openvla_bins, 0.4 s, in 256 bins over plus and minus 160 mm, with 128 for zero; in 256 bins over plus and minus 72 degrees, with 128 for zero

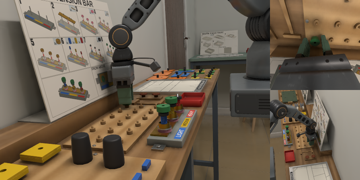R -27 26 776, 9 98 19, -11 20 -97, 37. Camera 202, -8 -98 -19

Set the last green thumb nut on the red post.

129 133 129 128 128 128 99
